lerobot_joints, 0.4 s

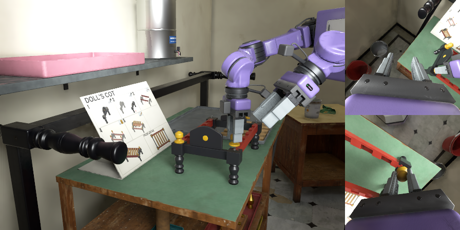R joints 74 1 94 64 41 105 -154, 528 61 915, 0 0 -100, -7 100 0, 27. L joints 92 76 79 127 30 62 42, 542 259 1027, 70 -10 -71, -14 -99 0, 50. Torso joints 810. Base. Camera 877 875 1204, -18 -95 -25, -98 19 -1
{"right_j1.pos": 74.5, "right_j2.pos": 1.1, "right_j3.pos": 94.4, "right_j4.pos": 64.0, "right_j5.pos": 41.1, "right_j6.pos": 105.2, "right_j7.pos": -154.5, "right_grip.pos": 28, "left_j1.pos": 91.9, "left_j2.pos": 76.0, "left_j3.pos": 78.8, "left_j4.pos": 127.4, "left_j5.pos": 30.4, "left_j6.pos": 62.1, "left_j7.pos": 42.2, "left_grip.pos": 53, "t1.pos": 810.0, "forward.pos": 0.0, "left.pos": 0.0, "turn_left.pos": 0.0}

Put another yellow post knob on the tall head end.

{"right_j1.pos": 73.7, "right_j2.pos": 0.7, "right_j3.pos": 94.1, "right_j4.pos": 63.5, "right_j5.pos": 40.9, "right_j6.pos": 104.3, "right_j7.pos": -154.1, "right_grip.pos": 0, "left_j1.pos": 91.9, "left_j2.pos": 76.0, "left_j3.pos": 78.8, "left_j4.pos": 127.4, "left_j5.pos": 30.4, "left_j6.pos": 62.1, "left_j7.pos": 42.2, "left_grip.pos": 53, "t1.pos": 810.0, "forward.pos": 0.0, "left.pos": 0.0, "turn_left.pos": 0.0}
